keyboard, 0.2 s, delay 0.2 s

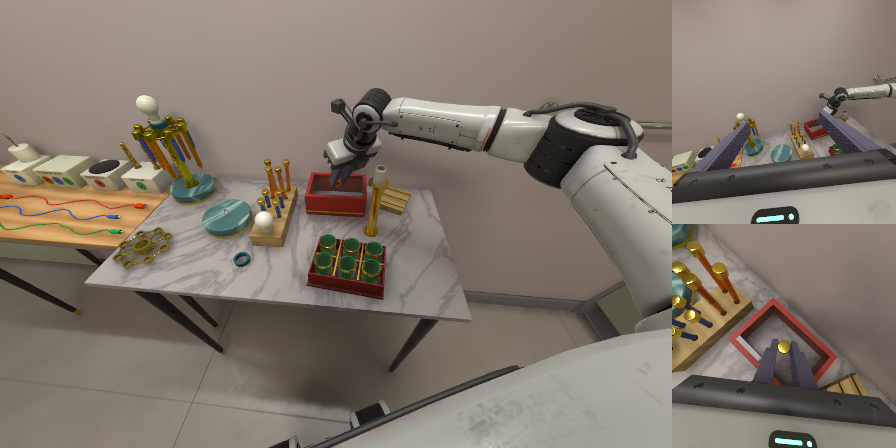R 5 383 553, -25 88 41, 85 0 52, 22. L -330 -3 153, 27 25 93, 96 1 -28, 128. Base. Head -17 46. Camera 477, 0 72 70, 100 0 0

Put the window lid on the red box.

R> a8 r41 s6 e1 x22
